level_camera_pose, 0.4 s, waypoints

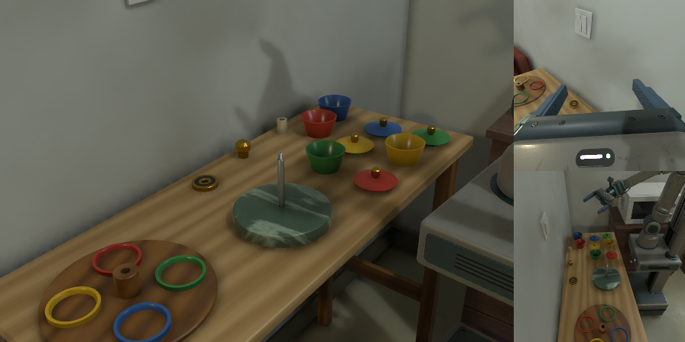R 119 188 1069, -97 25 8, 2 -25 97, 110. Camera 574, -2 48 88, 100 5 0
R530547517403525508502475597110

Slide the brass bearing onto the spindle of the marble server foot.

R528551517404525508502476597105
